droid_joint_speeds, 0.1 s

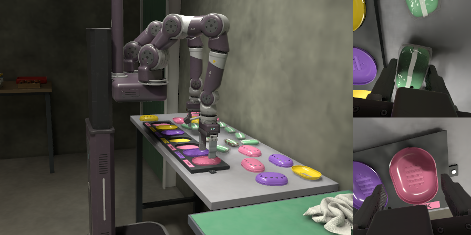R joints 46 39 36 113 0 -9 -44, 240 -373 60, 0 0 -100, -3 -100 0, 93. L joints -23 47 28 103 -5 2 108, 362 60 54, 1 0 -100, 99 -17 1, 49. Torso joints 805. Base. Camera -328 -1597 520, 32 92 -23, 94 -33 3

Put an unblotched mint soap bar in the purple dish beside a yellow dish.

[-0.73, -0.19, 0.05, 0.13, 0.05, 0.00, 1.65, 0.15, -0.16, -0.13, -0.16, 0.49, -0.26, -0.14, -0.78, 0.52, 0.000, 0.000, 0.000, 0.00]
